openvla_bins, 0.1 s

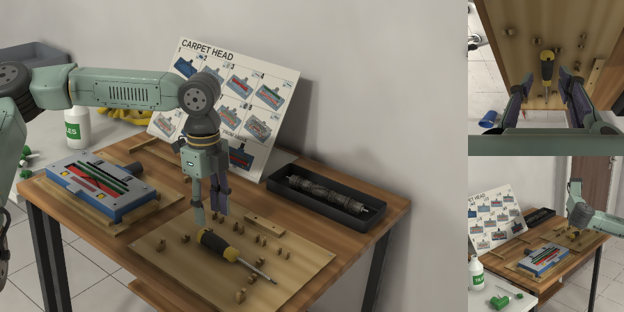R -48 110 1064, 6 91 40, 65 -34 68, 47. Base. Camera 706, 4 -87 -48

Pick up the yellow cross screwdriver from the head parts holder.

128 128 128 128 128 128 100 128 128 128
